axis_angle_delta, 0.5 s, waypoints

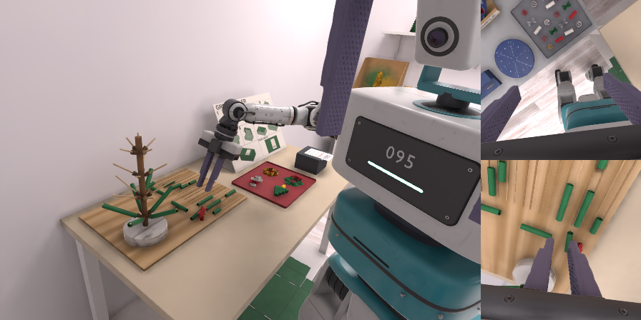R 284 -504 99, 37 6 -93, -59 79 -18, 22. L 352 122 502, 0 0 -100, 0 -100 0, 128. Base. Camera 544 249 581, -41 -80 -43, -91 42 8

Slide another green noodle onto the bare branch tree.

right position: -3.7 -0.5 -4.0; rotation: 0.67 0.40 -0.62 12.8
left position: 0.0 -0.1 0.0
base: 0.0 0.0 0.0
